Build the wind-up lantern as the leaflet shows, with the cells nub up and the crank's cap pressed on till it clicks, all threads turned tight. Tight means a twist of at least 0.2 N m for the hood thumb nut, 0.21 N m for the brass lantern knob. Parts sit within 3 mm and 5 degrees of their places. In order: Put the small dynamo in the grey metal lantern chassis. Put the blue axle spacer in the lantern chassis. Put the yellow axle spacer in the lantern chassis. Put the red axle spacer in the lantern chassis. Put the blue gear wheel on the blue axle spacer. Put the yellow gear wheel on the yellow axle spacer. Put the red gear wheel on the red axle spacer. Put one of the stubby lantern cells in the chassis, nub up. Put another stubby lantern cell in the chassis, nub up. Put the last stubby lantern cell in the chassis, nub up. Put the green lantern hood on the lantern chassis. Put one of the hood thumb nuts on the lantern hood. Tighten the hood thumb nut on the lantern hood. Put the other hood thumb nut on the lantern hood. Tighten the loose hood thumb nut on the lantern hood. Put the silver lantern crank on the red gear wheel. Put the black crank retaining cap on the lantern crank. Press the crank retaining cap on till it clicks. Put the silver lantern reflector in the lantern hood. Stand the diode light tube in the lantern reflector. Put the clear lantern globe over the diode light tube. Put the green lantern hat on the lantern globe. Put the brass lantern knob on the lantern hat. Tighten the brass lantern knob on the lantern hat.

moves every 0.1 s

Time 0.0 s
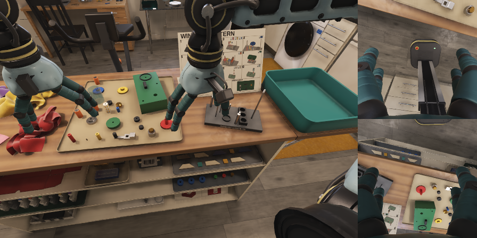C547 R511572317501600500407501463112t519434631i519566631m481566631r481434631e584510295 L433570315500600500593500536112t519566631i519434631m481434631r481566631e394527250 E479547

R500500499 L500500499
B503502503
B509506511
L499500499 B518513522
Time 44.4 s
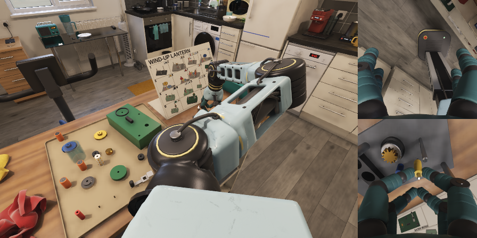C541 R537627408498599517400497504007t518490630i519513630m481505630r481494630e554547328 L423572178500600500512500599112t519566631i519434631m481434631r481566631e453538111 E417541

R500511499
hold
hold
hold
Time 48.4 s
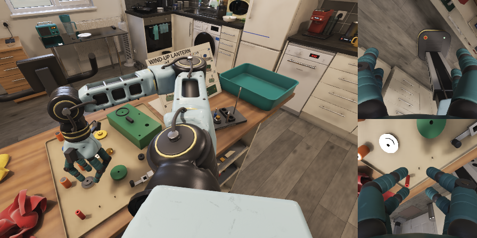C541 R435612311501598482600499499026t518479631i519521631m481521631r481479631e507555354 L423572179500600500512500599112t519566631i519434631m481434631r481566631e453538111 E417541

R475514427498449501500
R482518440498459501500
R488522455499470501500
R494525473499483501500e471510491
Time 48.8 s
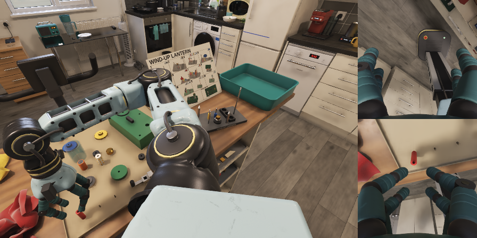C541 R430618292509598482590499543026t518479631i519521631m481521631r481479631e485563352 L424572179500600500512500599112t519566631i519434631m481434631r481566631e454538112 E417541

R499526487
R501519496
hold
R501503500500500501500
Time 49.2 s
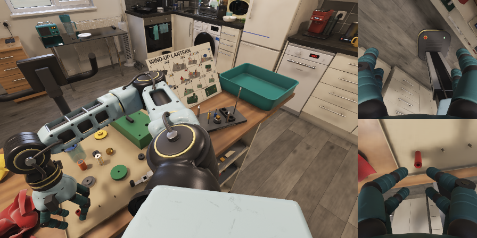C541 R429623290510598482589500546026t518479631i519521631m481521631r481479631e481564350 L424572179500600500512500599112t519566631i519434631m481434631r481566631e454538111 E417541

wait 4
R501500500
R502500500
hold
R502500500
hold
hold
R501510500
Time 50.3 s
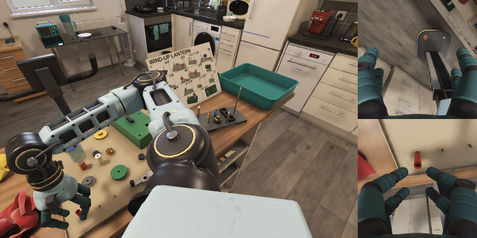C541 R429624291509598482589500546026t518479631i519521631m481521631r481479631e481564351 L423572179500600500512500599112t519566631i519434631m481434631r481566631e454538111 E417541

R502519501t500505500i500495500m500496500r500504500
R502519501
R502512501500500500500t500505500m500496500
R501504500t500505500i500495500m500496500r500504500
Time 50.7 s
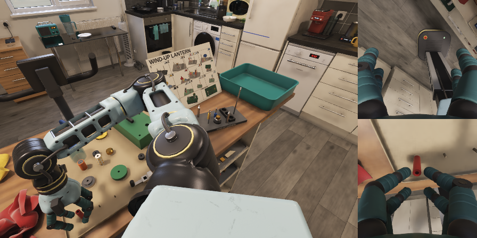C541 R430629291510598482589500546017t518484631i519517631m481518631r481482631e481566350 L423572179500600500512500599112t519566631i519434631m481434631r481566631e454538111 E417541

Rt500505500i500495500m500496500r500504500
Rt500505500i500495500m500496500r500504500
Rt500506500i500495500m500496500r500504500
Rt500500499i500501500m500496501r500504501
